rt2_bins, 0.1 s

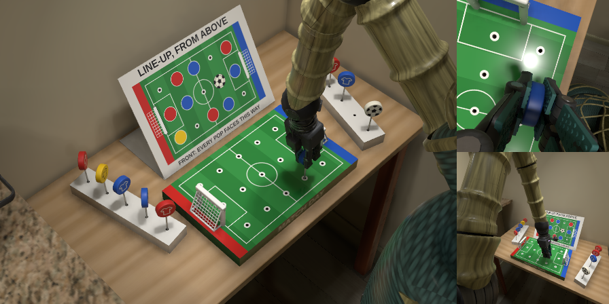R 539 -333 125, -4 -22 -98, -99 14 1, 14. Camera 10 685 1462, 39 -52 -76, -79 -61 0

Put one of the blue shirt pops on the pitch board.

0 128 127 127 128 128 128 228
